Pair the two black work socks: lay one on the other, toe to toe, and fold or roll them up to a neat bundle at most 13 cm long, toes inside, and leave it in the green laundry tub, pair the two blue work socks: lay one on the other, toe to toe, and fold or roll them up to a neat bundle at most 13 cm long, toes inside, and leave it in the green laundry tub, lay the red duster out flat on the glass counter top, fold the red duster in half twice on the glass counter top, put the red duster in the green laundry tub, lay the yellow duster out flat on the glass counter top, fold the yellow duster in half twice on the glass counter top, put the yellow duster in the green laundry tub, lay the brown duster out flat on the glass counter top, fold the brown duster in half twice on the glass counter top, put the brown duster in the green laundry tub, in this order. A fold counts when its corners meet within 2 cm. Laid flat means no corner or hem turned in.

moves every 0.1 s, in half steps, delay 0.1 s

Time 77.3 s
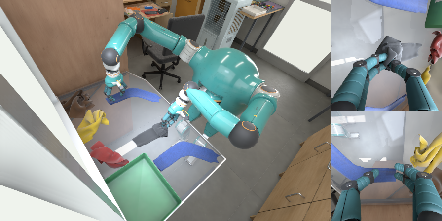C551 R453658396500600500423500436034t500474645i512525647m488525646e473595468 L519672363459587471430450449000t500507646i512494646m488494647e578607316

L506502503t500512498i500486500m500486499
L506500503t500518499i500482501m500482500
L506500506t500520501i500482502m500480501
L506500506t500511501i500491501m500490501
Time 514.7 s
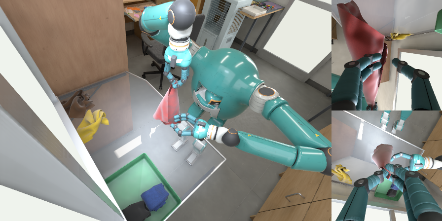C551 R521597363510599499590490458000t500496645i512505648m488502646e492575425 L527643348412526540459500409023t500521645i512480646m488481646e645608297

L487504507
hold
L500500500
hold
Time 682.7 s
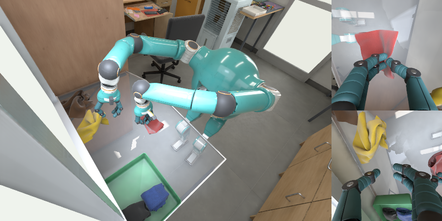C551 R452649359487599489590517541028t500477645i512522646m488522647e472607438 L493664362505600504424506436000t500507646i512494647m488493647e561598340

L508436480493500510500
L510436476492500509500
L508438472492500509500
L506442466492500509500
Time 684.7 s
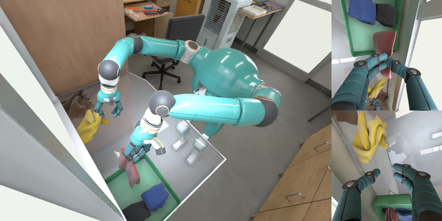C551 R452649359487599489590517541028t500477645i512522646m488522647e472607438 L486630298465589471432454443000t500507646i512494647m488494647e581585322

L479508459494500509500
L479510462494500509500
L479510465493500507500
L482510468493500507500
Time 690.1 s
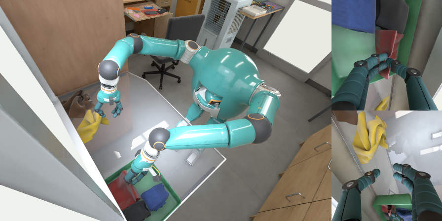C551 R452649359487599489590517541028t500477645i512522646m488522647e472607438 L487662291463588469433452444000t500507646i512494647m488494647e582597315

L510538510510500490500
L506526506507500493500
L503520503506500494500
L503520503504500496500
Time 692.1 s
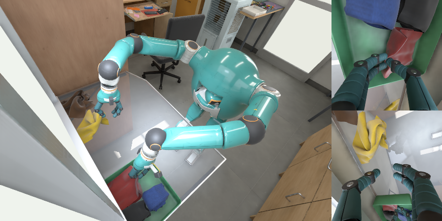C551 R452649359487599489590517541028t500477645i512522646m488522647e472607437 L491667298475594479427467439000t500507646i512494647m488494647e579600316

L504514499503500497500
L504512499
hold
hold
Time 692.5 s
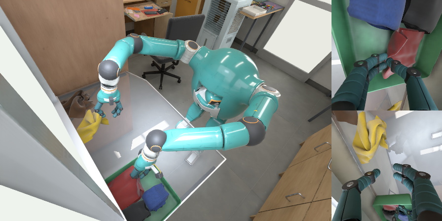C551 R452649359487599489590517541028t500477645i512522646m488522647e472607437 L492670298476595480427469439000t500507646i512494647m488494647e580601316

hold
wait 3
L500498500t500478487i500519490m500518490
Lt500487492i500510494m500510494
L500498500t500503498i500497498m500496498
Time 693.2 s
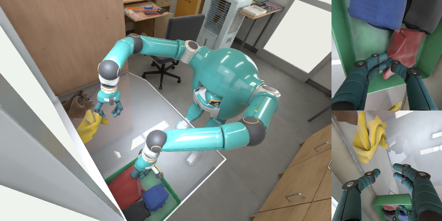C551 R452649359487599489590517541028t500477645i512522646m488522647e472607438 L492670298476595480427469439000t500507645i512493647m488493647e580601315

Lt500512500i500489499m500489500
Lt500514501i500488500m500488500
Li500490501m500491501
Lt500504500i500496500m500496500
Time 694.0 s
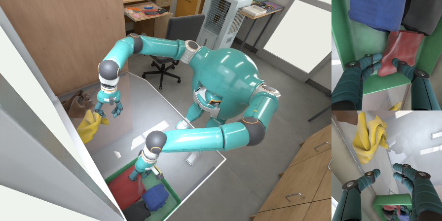C551 R452649359487599489590517541028t500477645i512522646m488522647e472607438 L493669296478596481426471439021t500520645i512482646m488482646e579601316

L511500463511500486500
L514500477510500487500
L518504496507500490500
L517504508506500494500
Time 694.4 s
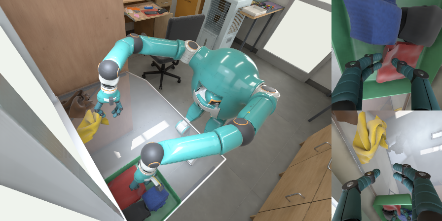C551 R452649359487599489590517541028t500477645i512522646m488522647e472607437 L497670291488599490424485437021t500519645i512482646m488482646e575607318

L517506511504500496500
L517506511503500494500
L514504511503500494500
L511504511503500497500
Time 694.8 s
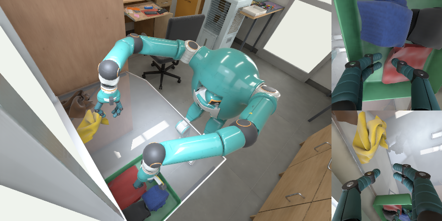C551 R452649359487599489590517541028t500477645i512522646m488522647e472607438 L500671293491599493424489436021t500519645i512482646m488482646e577606317

L510504513503500497500
L509498511503500497500
L503488506
L499480501
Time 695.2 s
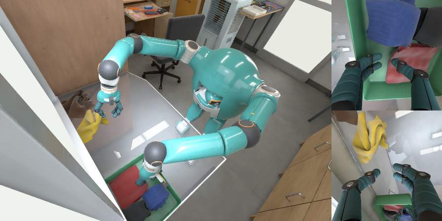C551 R452649359487599489590517541028t500477645i512522646m488522647e472607438 L502671295493600494424491436021t500519645i512482646m488482646e578605316

L499476501
L493468504497500503500
L483456509494500506500
L476446513492500509500
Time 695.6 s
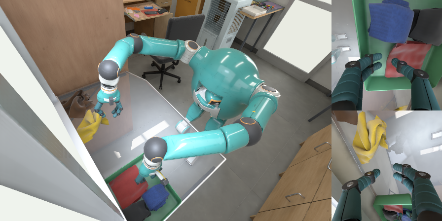C551 R452649359487599489590517541028t500477645i512522646m488522647e472607438 L500665296492599493424489436021t500519645i512482646m488482646e578603316

L473442516492500511500
L473442516492500511500
L473444513492500511500e496466518
L479456510492500509500
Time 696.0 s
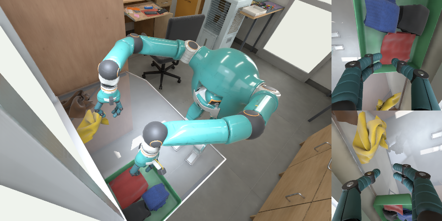C551 R452649359487599489590517541028t500477645i512522646m488522647e472607437 L495652299484598487425480437021t500519645i512482646m488482646e578597319

L490478507
hold
hold
hold
R489498506499514499500 L501498513501500499500
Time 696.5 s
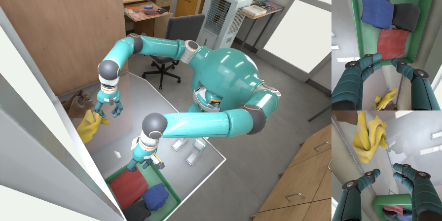C551 R452649359487599489590517541028t500477645i512522646m488522647e472607438 L492648300482597484426476438021t500519645i512482646m488482646e577593321

R477498511499528496500 L501496527503500497500
R472498514499532496500 L502494533503500497500
R472498514499532496500 L503496534503500497500
R473498516499532496500 L504496533503500497500
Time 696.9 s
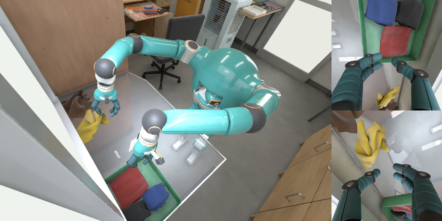C551 R448649361487599490595515526028t500477645i512522646m488522647e472607438 L493647304483597486425478438021t500519645i512482646m488482646e577592322

R475498514499532496500 L503494534503500497500
R473498513497532494500 L502494533503500497500
R473498513497532494500 L503496534503500497500
R475498514499532496500 L504496535503500497500
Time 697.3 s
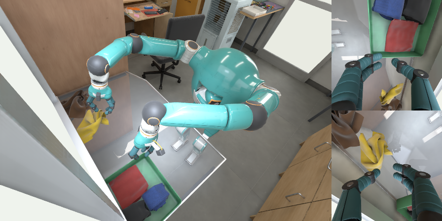C551 R442648365490599491599510499028t500477645i512522646m488522647e472607438 L493646313485598488425481437021t500519645i512482646m488482646e577589323

R475498514499532496500 L506496537503500497500
R476500513497534497500e500494503 L509498540504500496500
R479504513497536497500 L513498544504500496500
R480504514499538496500 L517498548506500497500
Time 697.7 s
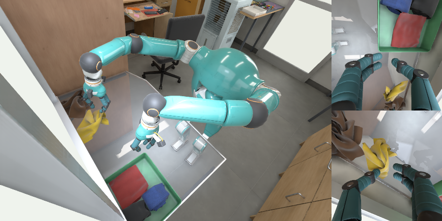C551 R437648367491599492597507478028t500477645i512522646m488522647e472607438 L495646320487599490424483437021t500519645i512482646m488482646e577588324

R480504514499536496500 L517498548506500497500
R482504513500536497500 L517500548507500496500
R480504514499536499500 L517500551
R480504514497536497500 L517500551504500496500
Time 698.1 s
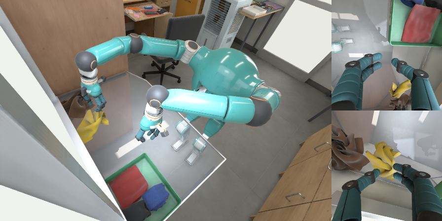C551 R433649370492599494587504452028t500477645i512522646m488522647e472607438 L498645330490599494424488436021t500519645i512482646m488482646e578586324

R480504514499538496500 L519500552506500494500
R480506514499538496500 L519500549507500496500
R482506513497534497500 L517500545506500497500e504486507
R489502509499520499500 L511500528
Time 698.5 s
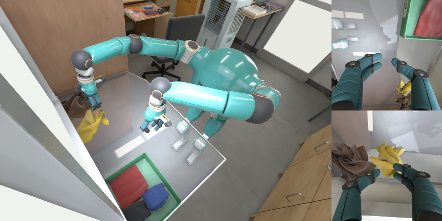C551 R429650373493600494571501429028t500477645i512522646m488522647e472608438 L502646341492600497424492436021t500519645i512482646m488482646e579584325

hold
L500500500501500499500
R499500499500500500500
hold
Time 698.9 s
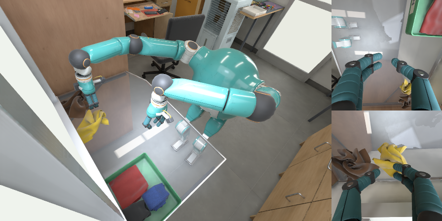C551 R427650375493600494564500423028t500477645i512522646m488522647e472608438 L503645345493600499424494436021t500519645i512482646m488482646e579582326

R500500500
R503500500500498500500t500503500i500497500m500497500
R507504499501486501500t500504499i500497499m500496499
R511506494503472500500t500502500i500498500m500497500e501494501
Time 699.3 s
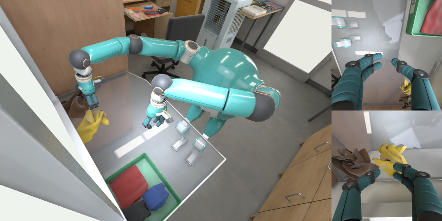C551 R427650374493600494564500424027t500477645i512521646m488522647e472608438 L503645345493600499424494436021t500519645i512482646m488482646e579582326

R514506494503464500500t500504499i500496499m500496499e500498503
R516506493503462500500t500511497i500492498m500492498e500502503
R514508494503464500500t500501500i500499500m500499500
R516504493503464500500t500496502i500503501m500503501
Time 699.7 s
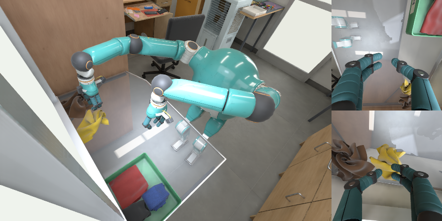C551 R430652373494600495581502441016t500484644i512516645m488516645e472608438 L503646345494600499424494436021t500519645i512482646m488482646e579583326

R517508494503464500500
R514508494503464500500
R514506494503464500500
R516506493503462500500
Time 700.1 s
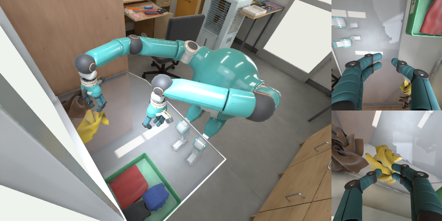C551 R433653372495600495594503465021t500480646i512519646m488519646e472609439 L503645345493600499424494436021t500519645i512482646m488482646e579582326

R516506493503462500500
R514508494503464500500
R514508494501464501500
R514510494501464501500
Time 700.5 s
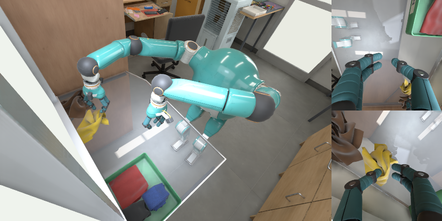C551 R436655371496600496600504492022t500480646i512519646m488519646e472610438 L503645345493600499424494436021t500519645i512482646m488482646e579582326

R511512494503466500500e501496499
R511514494503466500500e501500501
R511516494503466500500
R510520496501466499500
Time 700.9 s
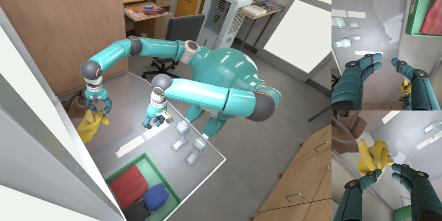C551 R439657369496600497598505519022t500480646i512519646m488519646e471610438 L503645345493600499424494436021t500519645i512482646m488482646e579582326

R510518496500466500500
R510518496501466501500
R510518496503466500500
R510518496501466499500
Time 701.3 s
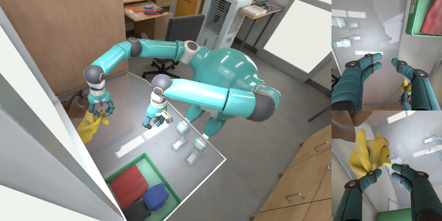C551 R441661368496600497590505543022t500480646i512519646m488519646e471613438 L503646345493600499424494436021t500519645i512482646m488482646e579582326

R510520496501466499500
R508520497501468501500
R506524497501480501500
R504526499
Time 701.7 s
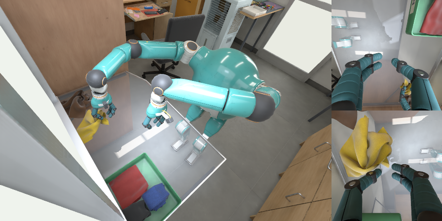C551 R443665368497600498576504564022t500480646i512519646m488519646e471615438 L503645345493600499424494436021t500519645i512482646m488482646e579582326

R503528500
R500526500e500506506
R500516500
hold
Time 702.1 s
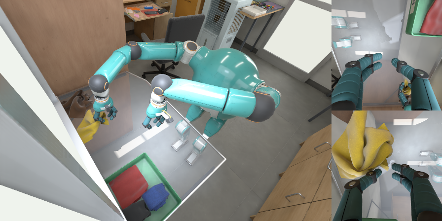C551 R444671367497600498575504567022t500480646i512519646m488519646e471617439 L503645345493600499424494436021t500519645i512482646m488482646e579582326

hold
hold
R500508500
R500514500
R500516500
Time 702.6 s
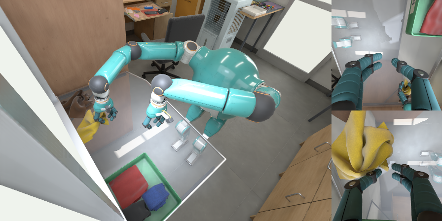C551 R444673367497600498575504566022t500480646i512519646m488519646e471618439 L503645345493600499424494436021t500519645i512482646m488482646e579582326

R500516500
R500518500
R500516503
R500510503
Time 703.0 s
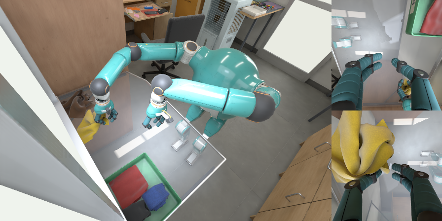C551 R444676367497600498575504566022t500480646i512519646m488519646e470619439 L503646345493600499424494436021t500519645i512482646m488482646e579582326

hold
hold
Rt500505500i500497500m500496500
Ri500496500
Rt500505500m500496500
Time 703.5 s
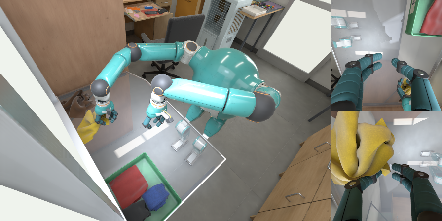C551 R444677368497600498575504566020t500481646i512518646m488518646e470620439 L503645345493600499424494436021t500519645i512482646m488482646e579582326

Rt500505500i500496500m500496500
Rt500505500i500496500m500496500
Rt500505500i500496500m500496500
Rt500505500i500496500m500495500
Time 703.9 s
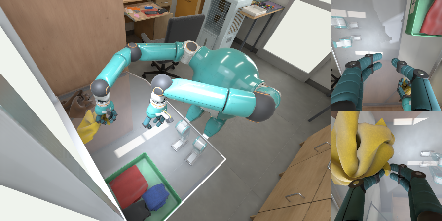C551 R444677368497600498575504566007t500488646i512513646m488513646e470620439 L503645345493600499424494436021t500519645i512482646m488482646e579582326

Rt500505500i500496500m500495500
Rt500505500i500496500m500495500
Rt500505500i500496500m500495500
Rt500506500i500495500m500494500
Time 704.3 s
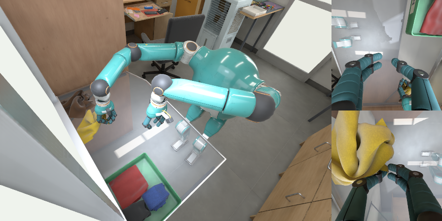C551 R444677368497600498575504566000t500493646i512510647m488508647e470620439 L503645345493600499424494436021t500519645i512482646m488482646e579582326

Rt500502499i500494499m500493499
Ri500493499m500492499
Ri500492498
Ri500492499
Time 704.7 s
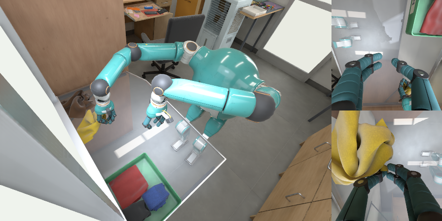C551 R444677368497600498575504566000t500492647i512508648m488505648e470620439 L503645345493600499424494436021t500519645i512482646m488482646e579582326

Rt500509496i500494497m500494497
R499502499t500518492i500488494m500487494
Rt500526486i500482490m500481490
Rt500526485i500480490m500481490
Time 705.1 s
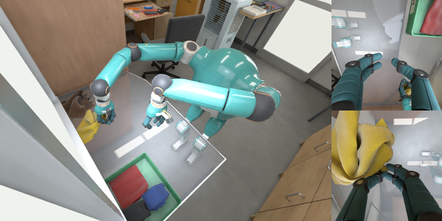C551 R444677368497600498575504566000t500494646i512506647m488501647e470620439 L503645345493600499424494436021t500519645i512482646m488482646e579582326

Rm500483490
Rt500519488
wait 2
R524498501m500490494 L504498496501500501500
R548492503 L510496490504500501500
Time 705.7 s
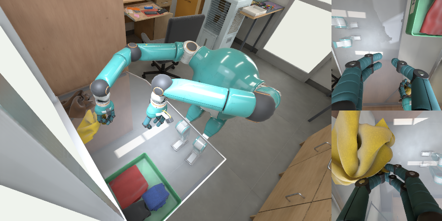C551 R444677368497600498575504566000t500499644i512505647m488494643e470620439 L503645345493600499424494436021t500519645i512482646m488482646e579582326

R558490501 L513496487
R558488501 L513496490503500500500
R559486503 L513496490504502501500
R558482504e499486510 L513496487504500501500
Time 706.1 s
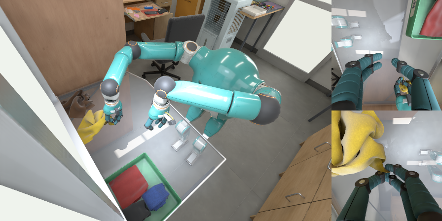C551 R455675368496600498575504567000t500499644i512504647m488494643e470619442 L506645343493600501424495436021t500519645i512482646m488482646e582582323

R561474504500502497500e500480508 L516494487504500501500
R565468505501502496500 L517492486506500500500
R565464508503502497500 L517492486507500501500
R565462508503504497500 L520494486508500500500
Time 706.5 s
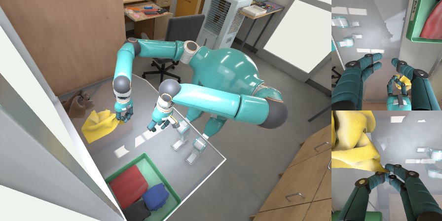C551 R470669369498600498575503566000t500499644i512504647m488494643e470614444 L509643340492599505424497436021t500519645i512482646m488482646e588582319

R564456507501504496500 L520492486508502500500
R561452510501502496500 L517492486506500500500
R554446511500502494500 L516494487504500501500
R548440511497502492500 L514494491504500501500
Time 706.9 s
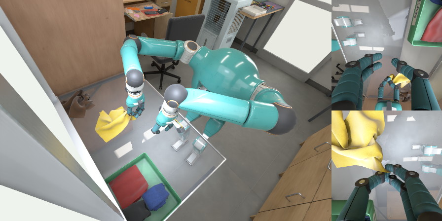C551 R482661371499600499577501564000t500499644i512504647m488494643e470611444 L513642337491599510423500436021t500519645i512482646m488482646e591582316

R542436511494502489500e503468511 L514494491
R538434510494502489500 L516494493503500503500
R538432510494504489500 L516496493
R538432510494504489500 L514496491503500503500
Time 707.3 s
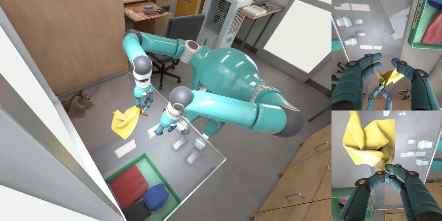C551 R492647373506600495578498563000t500499644i512504647m488494643e471605446 L516640336489599512423500436021t500519645i512482646m488482646e595582313

R535430510493502490500 L511494491
R533430510493502490500 L511494494504500501500
R530428510491502489500 L510496496
R524426507490502487500e507472513 L508496494501500501500
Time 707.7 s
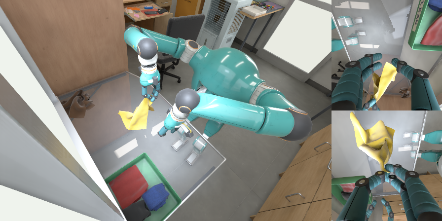C551 R500632375513599490579496562000t500499644i512505647m488494643e472600448 L519639334488598515423500436021t500519645i512482646m488482646e599582311

R518426507489502486500e507472518 L507496496501500501500
R517424506487502484500 L506496497501500501500
R517424506487504484500 L506496497501500501500
R517424506489504486500 L506498497501500501500
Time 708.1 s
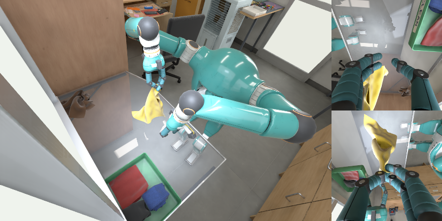C551 R506613377524595480579493561000t500500644i512505647m488494643e473594451 L520638333487598516423500436021t500519645i512482646m488482646e602583310

R517424506489502486500 L506498497501500501500
R517430506489502486500 L506498497501500501500
R510458504 L504498499
R501484501
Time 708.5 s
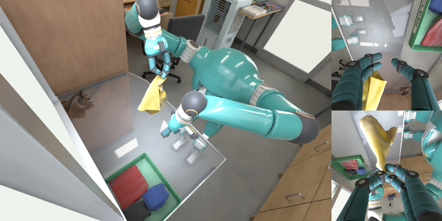C551 R509599378532591473579490560000t500500644i512505647m488494643e474591451 L521638333486598517423500436021t500519645i512482646m488482646e603583309

hold
hold
hold
hold
